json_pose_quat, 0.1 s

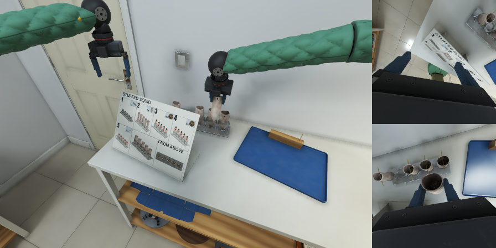R 817 -147 242, 35 -12 -93, -33 -94 0, 44. L 806 300 374, 0 0 -100, 0 -100 0, 110. Base. Camera 152 2 641, 77 0 -63, 0 -100 0
{"right": {"position": [0.817, -0.147, 0.242], "rotation": [0.031, 0.968, -0.167, 0.185], "gripper": 0.044}, "left": {"position": [0.806, 0.300, 0.374], "rotation": [0.000, 1.000, 0.000, -0.001], "gripper": 0.110}, "base": [0.000, 0.000, 0.000]}

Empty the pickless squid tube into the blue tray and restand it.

{"right": {"position": [0.780, -0.189, 0.224], "rotation": [0.020, 0.978, -0.173, 0.113], "gripper": 0.034}, "base": [0.000, 0.000, -0.001]}
